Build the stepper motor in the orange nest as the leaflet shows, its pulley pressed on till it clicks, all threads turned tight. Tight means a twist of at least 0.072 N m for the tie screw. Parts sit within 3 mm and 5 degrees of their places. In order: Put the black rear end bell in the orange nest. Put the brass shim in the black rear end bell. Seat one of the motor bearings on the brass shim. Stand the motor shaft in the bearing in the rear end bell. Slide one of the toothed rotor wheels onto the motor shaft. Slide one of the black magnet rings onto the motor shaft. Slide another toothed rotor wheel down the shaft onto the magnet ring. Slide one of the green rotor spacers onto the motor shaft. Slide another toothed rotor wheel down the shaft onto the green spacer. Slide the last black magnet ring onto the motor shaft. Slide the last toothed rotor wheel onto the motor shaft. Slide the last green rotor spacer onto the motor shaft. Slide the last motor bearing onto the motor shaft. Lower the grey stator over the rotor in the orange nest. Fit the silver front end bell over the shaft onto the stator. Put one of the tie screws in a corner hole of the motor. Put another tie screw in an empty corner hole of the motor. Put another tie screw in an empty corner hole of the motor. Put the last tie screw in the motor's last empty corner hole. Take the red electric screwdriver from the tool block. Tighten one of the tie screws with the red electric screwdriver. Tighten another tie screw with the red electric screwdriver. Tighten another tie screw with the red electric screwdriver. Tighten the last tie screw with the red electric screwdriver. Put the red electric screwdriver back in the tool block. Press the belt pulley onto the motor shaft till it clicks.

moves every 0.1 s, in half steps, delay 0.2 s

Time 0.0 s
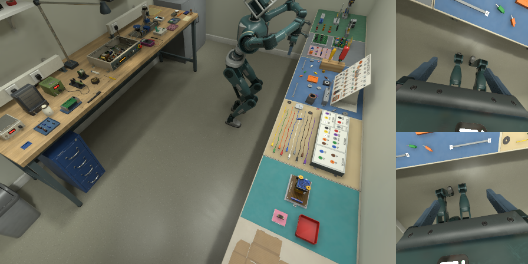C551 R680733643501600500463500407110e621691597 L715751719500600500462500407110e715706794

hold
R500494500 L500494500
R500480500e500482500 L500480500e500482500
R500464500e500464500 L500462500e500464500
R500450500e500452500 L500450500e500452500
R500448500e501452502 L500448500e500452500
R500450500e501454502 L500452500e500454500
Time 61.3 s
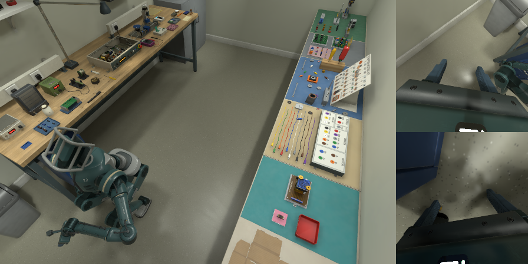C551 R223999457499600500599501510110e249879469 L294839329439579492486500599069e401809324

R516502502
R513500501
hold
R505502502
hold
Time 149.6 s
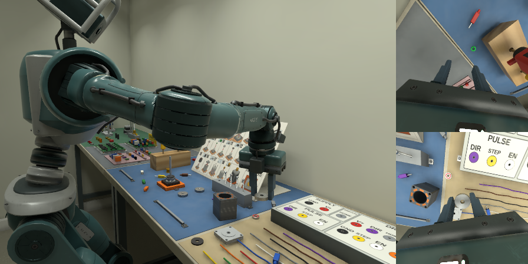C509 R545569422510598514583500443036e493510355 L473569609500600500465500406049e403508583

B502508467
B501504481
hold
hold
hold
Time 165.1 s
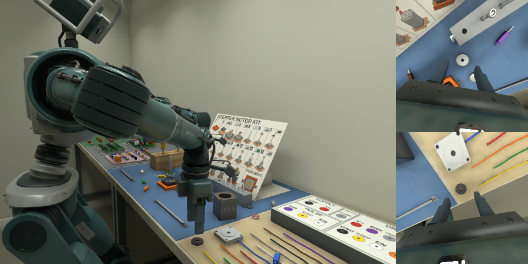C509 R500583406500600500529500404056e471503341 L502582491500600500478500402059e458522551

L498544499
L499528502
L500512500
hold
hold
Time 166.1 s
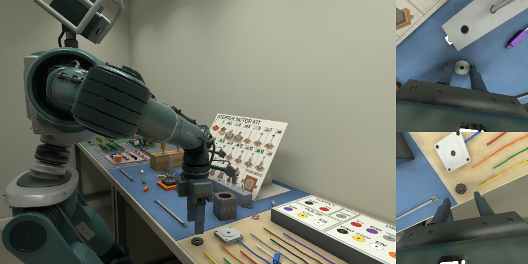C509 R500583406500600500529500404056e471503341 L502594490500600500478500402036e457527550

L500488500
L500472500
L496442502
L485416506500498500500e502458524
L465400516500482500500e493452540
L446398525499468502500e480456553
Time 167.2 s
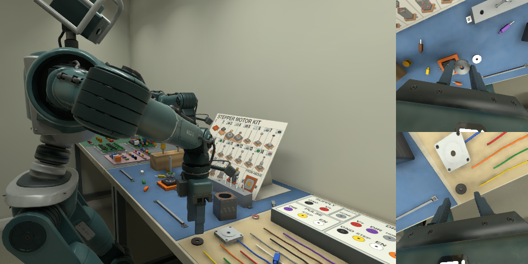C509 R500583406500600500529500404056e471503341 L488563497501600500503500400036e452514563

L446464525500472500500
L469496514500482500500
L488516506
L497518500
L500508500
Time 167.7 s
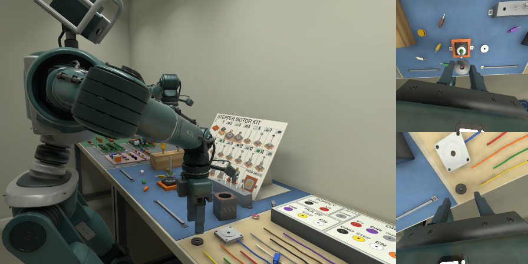C509 R500583406500600500529500404056e471503341 L474548504501600500528500404036e445509572

hold
hold
hold
R503512502500500500488 L500514500
R505526504 L498530499
R506542502 L498548499
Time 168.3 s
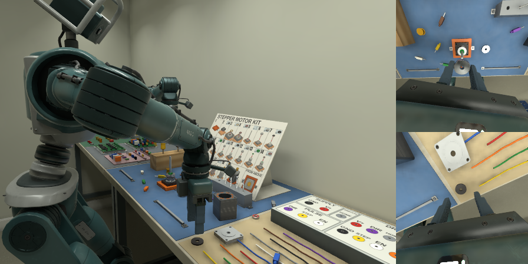C509 R500583406500600500529500404056e471503341 L473551504500600500530500405036e444510572

R506548502 L498556499
R505540504 L500548500
R503526502 L499534502
R500512500 L500524500e496504502
L500528500
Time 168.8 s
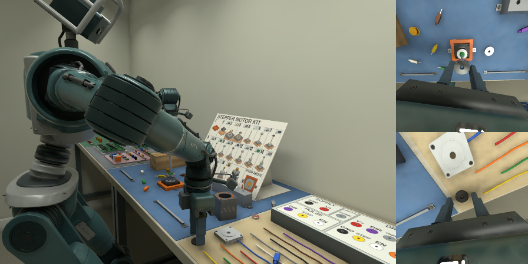C509 R501591407500600500529500404044e474506344 L473561504500600500530500405036e443516572

L500542500
L499556502
L500558500
L500554500
L500538500
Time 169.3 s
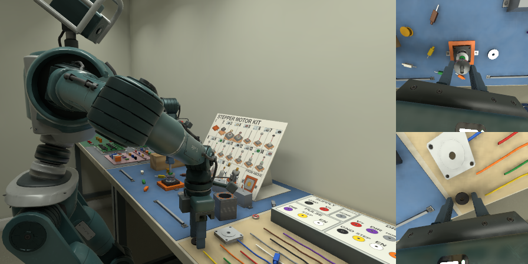C509 R502594407500600500529500404044e474507344 L473572504500600500530500405036e441519572

L499522502
L500508500
hold
hold
R500502500500498500483 L499504502500500503513
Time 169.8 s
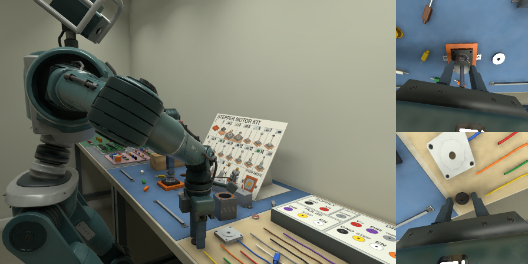C509 R501594407500600500529500404044e475507344 L473580504501600500530499405036e440523572

hold
hold
hold
hold
hold
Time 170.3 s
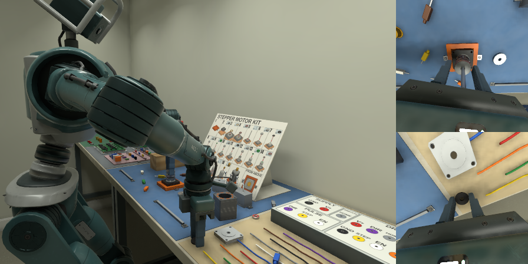C509 R501594407500600500530500405031e474507344 L473581504500600500530500405049e440524572

R501494498 L501488498
R501482498 L501472498
R500454507 L500444500
R495422516 L499414502
R489412542 L500390503e514444508
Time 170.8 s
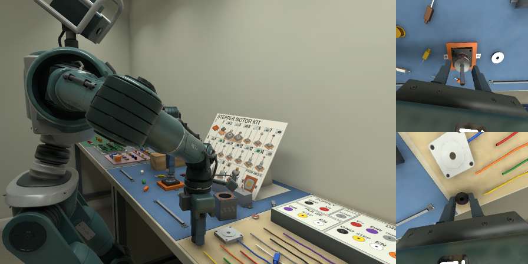C509 R502591407500600500530500405031e474506344 L473577504500600500530500405049e440523572

R479424577 L501376506e516434505
R472442607e577488568 L502370514500500500500e510426507
R470452620 L503370520e502410511
R468456621 L502372527
R467458620500502500500 L502376537e473392520
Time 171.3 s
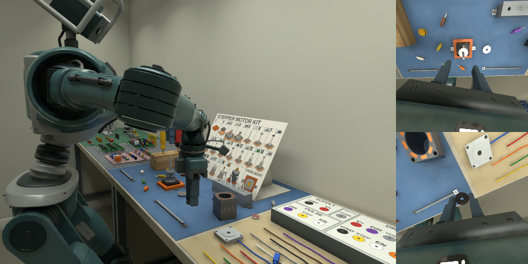C509 R497572424500600500530500405031e481503349 L473547506500600500530500405049e443508573

R467460620 L505386556500500497500e450398527
R468458621 L509398577503500490500e429414534
R468458621 L510430600504500485500e418456539
R468458621 L514468618506500482500e411496545
R468458621501500498500 L516506628506500482500e412530544
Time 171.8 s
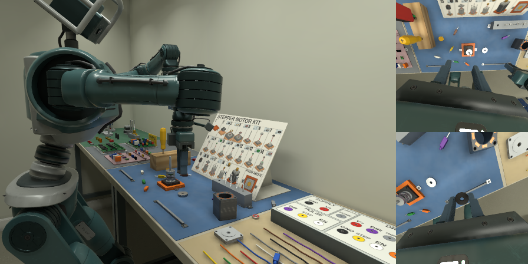C509 R489563453500600499529499404031e500500379 L474520518503600501530500404049e434484579

R467458623 L519534627506500485500e414538538
R467458620 L522548624506500485500
R467458620 L527552620506500485500
R470470613e477480610 L535552619506500485500
R474492598 L542552617506498485500
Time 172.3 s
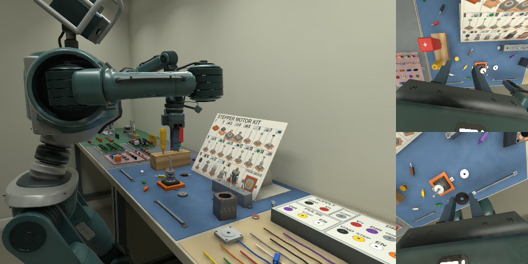C509 R480551484500600499529499404031e504495413 L479521549518598505529499404049e411489589

R482514567 L546552615506498485500
R490526533 L551552611505500486500
R498524509 L555550609505500486500
L559550607506500485500
R501504498 L562550607506500485500
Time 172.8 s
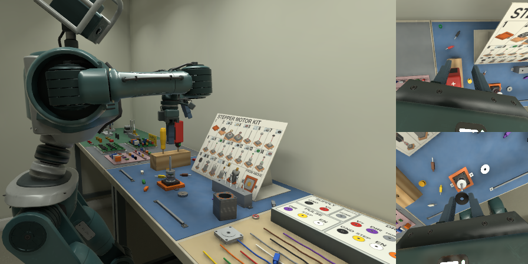C509 R474551505500600499529499404031e499494434 L491536582531595509530499405049e401496592

L566550605506500485500
L567558601506500485500
L564568591506500482500
L557586578505500484500
L544604558
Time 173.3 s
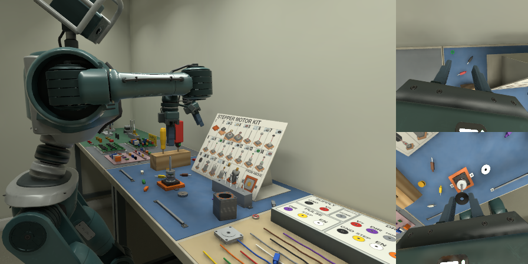C509 R474552505500600500529500404031e499495434 L507550609542590513530500404049e408501591

L531614539
L520610520e543538480
L511590506e532532484
L506562499
L502534497
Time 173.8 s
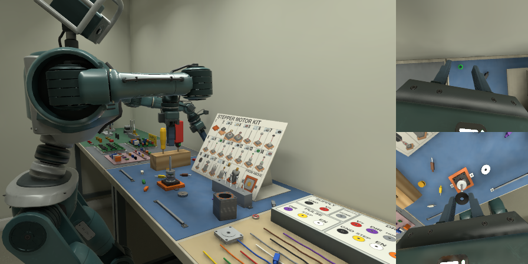C509 R474552505500600500529500404031e499495434 L515576621547587514530500404049e420511587

hold
L501502498
hold
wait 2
R500516500
R498534499
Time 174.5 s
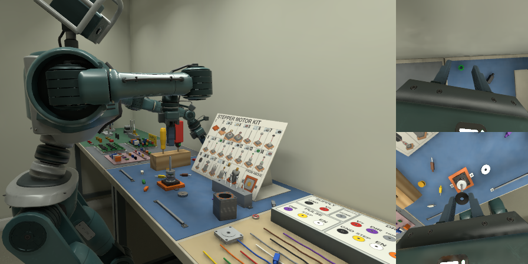C509 R474552505500600500529500404031e499495434 L515582621548587514530500404049e422515585

R497548500
R496550499
R497540500
R498528499
R500532500
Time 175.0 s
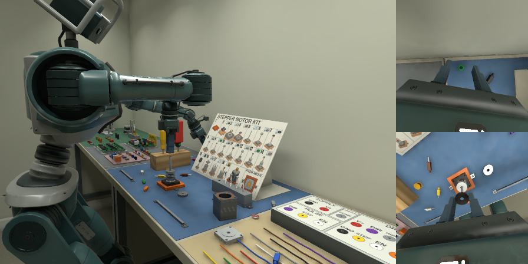C509 R474559505500600500529500404031e499500434 L515582621548587514530500404049e422515585

R500546500e498518503
R500556500
R498556499
R498544499
R500526500
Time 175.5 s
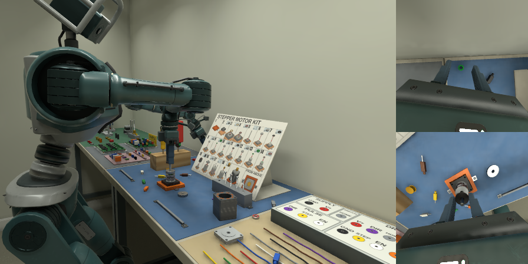C509 R474571505500600500529500404031e498505435 L515582621548587514530500404049e422515585

hold
R500504500
R500502500500498500500
hold
hold
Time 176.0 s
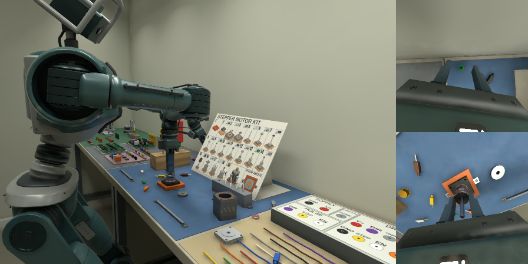C509 R474577505500600500529500404031e498508435 L515582621548587514530500404049e422515585

R498502499500500500530
hold
hold
hold
hold
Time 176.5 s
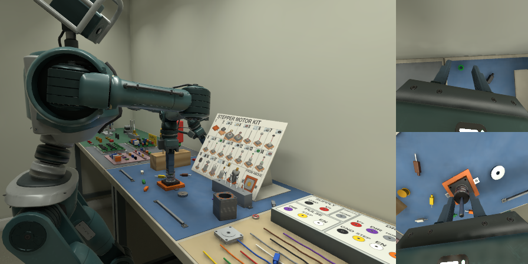C509 R474578505500600500530500405041e498508435 L515582621548587514530500404049e422515585

hold
R500496500
R500482500
R504462501
R517432498
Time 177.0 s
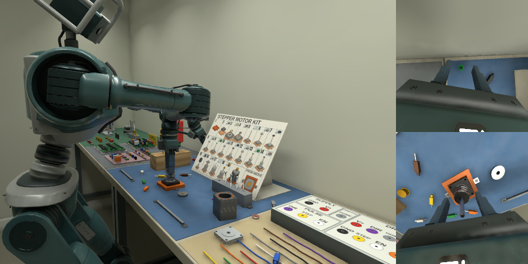C509 R473578505500600500530500405061e498508435 L515582621548587514530500404049e422515585

R536416492
R566448475e518464456
R588498456
R567538425
R525554404
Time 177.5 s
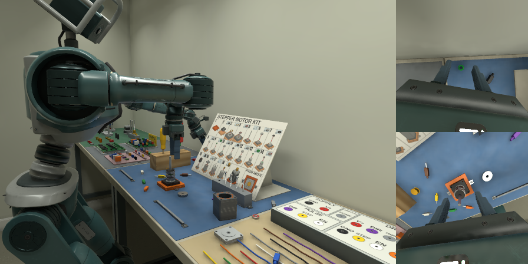C509 R481563503501600500530500405061e500501430 L515582621548587514530499404049e422515585

R491564406
R483564427
R486556459499500502500
R494540485
R500520497
